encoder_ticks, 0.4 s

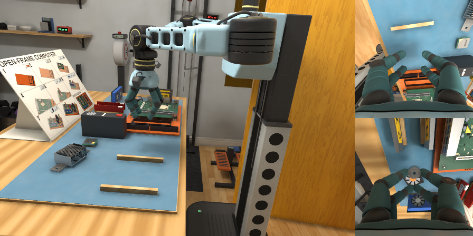R joints 100 46 -115 96 -85 72 141, 496 -224 94, 0 0 -100, 7 100 0, 18, tips 19 -16 131, 19 18 131, -19 7 128, -19 -7 128. L joints 84 79 -87 120 87 -87 -147, 401 320 142, -1 0 -100, 99 -13 -1, 31, tips 18 23 131, 19 -23 132, -19 -23 131, -19 23 131. Torso joints 748. Base. Camera 289 1030 396, 1 -94 -35, -100 -4 6
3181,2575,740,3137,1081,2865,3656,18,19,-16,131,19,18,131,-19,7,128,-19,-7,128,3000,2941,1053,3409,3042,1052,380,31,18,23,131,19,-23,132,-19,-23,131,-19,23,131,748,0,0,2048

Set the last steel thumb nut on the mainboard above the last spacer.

3133,2404,778,3016,1096,2863,3592,3,19,-8,127,19,3,126,-19,4,127,-19,-5,127,3000,2943,1053,3411,3042,1053,381,31,18,23,131,19,-23,132,-19,-23,131,-19,23,131,748,0,0,2048
